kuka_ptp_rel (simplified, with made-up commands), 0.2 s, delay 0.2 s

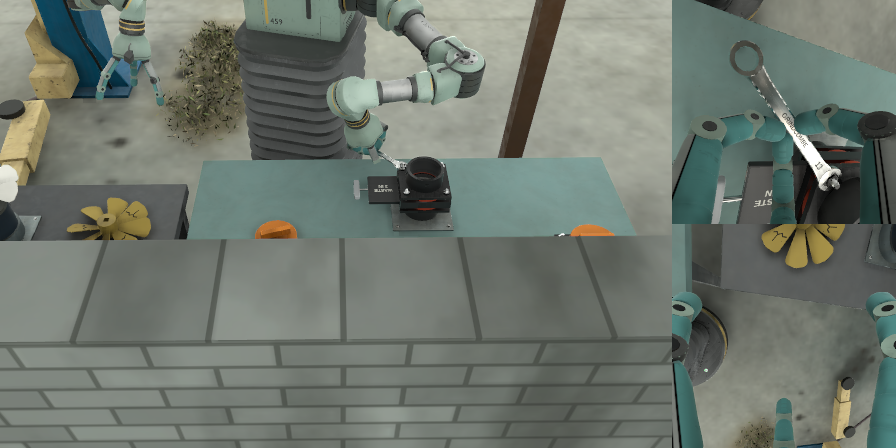R joints 85 65 -66 131 -145 128 -69, 431 -323 1073, 32 -9 -94, -9 -99 7, 142, tips 0 -82 147, 71 41 147, -71 41 147. L joints 80 51 -84 113 -140 143 160, 375 296 962, -34 20 -92, -82 43 39, 6, tips 0 18 134, 6 -4 133, -5 -4 133. Torso joints 397. Base. Camera 1559 534 1979, -66 -19 -73, -27 96 -1

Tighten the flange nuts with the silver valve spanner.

L: PTP_REL {A1 0.56, A2 0.42, A3 -0.96, A4 1.71, A5 -0.30, A6 -0.37, A7 -1.59}
L: GRIP(0.0)
